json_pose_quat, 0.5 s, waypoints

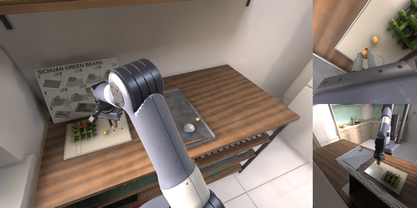R 538 198 61, -1 -1 -100, 48 88 -1, 16. Base. Camera 20 130 674, 68 -22 -70, -30 -95 0
{"arm": {"position": [0.538, 0.198, 0.061], "rotation": [0.002, -0.247, -0.969, 0.004], "gripper": 0.016}, "base": [0.000, 0.000, 0.000]}

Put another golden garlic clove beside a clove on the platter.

{"arm": {"position": [0.538, 0.204, 0.057], "rotation": [0.002, -0.247, -0.969, 0.002], "gripper": 0.010}}
